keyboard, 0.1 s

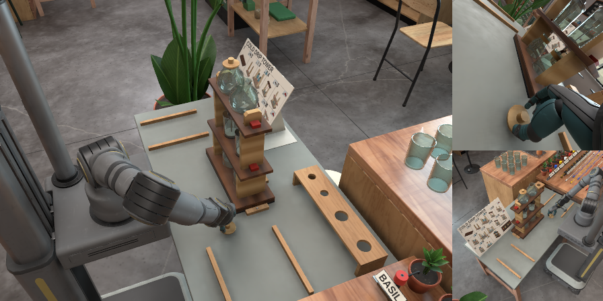R -22 983 739, 0 100 0, 42 0 91, 22, tips 13 16 104, 13 64 105, 5 36 62. Base. Camera 1011, -2 67 74, 100 3 0

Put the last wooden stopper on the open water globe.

> x5 thumb 0 2 0 index 0 -2 0
